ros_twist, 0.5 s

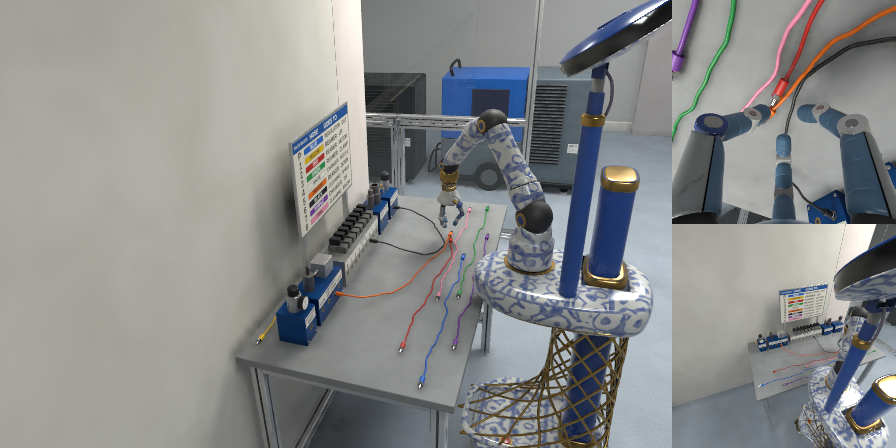R 392 -335 906, -1 0 -100, 99 15 -1, 33, tips 0 -25 147, 21 12 146, -22 12 147. Base. Camera 21 1648 1928, 36 -82 -45, -93 -37 -7

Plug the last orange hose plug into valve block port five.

twist: {linear: {x: -0.019, y: -0.049, z: -0.055}, angular: {x: 0.03, y: -0.01, z: -0.23}}
gripper: {position: 0.033}
thumb: {thumb_x: 0.000, thumb_y: 0.000, thumb_z: 0.000}
index: {index_x: 0.000, index_y: 0.000, index_z: 0.000}
middle: {middle_x: 0.000, middle_y: 0.000, middle_z: 0.000}
cmd_vel: {linear: {x: 0.000, y: 0.000}, angular: {z: 0.000}}
